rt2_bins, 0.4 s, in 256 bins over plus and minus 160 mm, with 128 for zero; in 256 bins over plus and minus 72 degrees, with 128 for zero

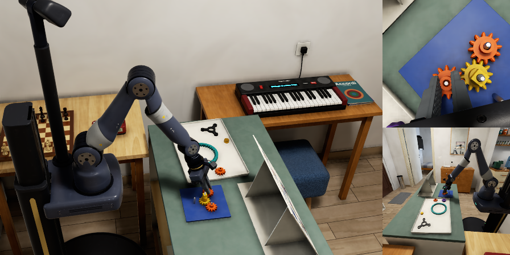R 518 -99 46, 35 -19 -92, -49 -87 -1, 16. Base. Camera 140 -1382 1378, 18 77 -61, 98 -21 3

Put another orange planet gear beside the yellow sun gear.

0 128 128 121 128 128 128 255 128 128 128
